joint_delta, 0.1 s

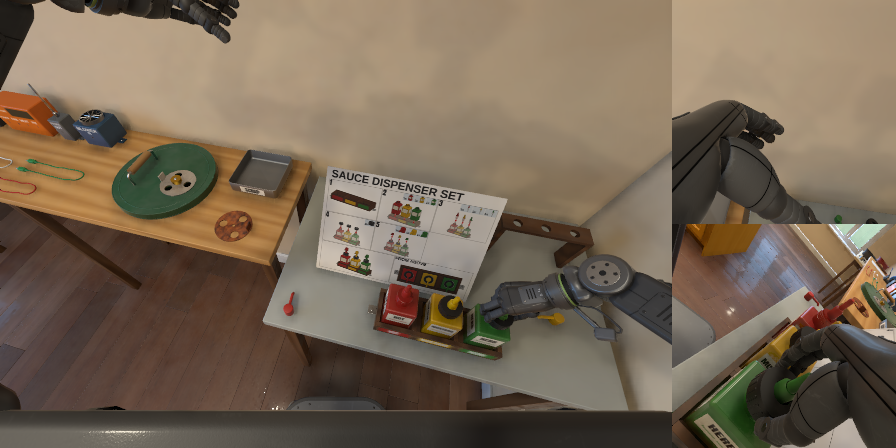R joints -19 71 -11 103 105 -59 -89, 316 -350 152, 0 0 -100, 6 100 0, 43, tips 12 11 104, 20 67 105, 5 68 106, -9 34 55, -18 33 50. L joints 75 52 -43 106 82 -65 74, 561 142 611, 7 -81 -58, -99 -11 2, 81, tips 13 10 103, 18 -89 104, 3 -89 105, -11 -90 102, -24 -88 86. Torso joints 929. Base. Head 0 55. Camera 126 -1 768, 57 0 -82, 0 -100 0

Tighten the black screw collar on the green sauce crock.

R268556632579480760741482t503533491i499482497m499482495r500500498l501501498 L500500500501500500501500 B500500500
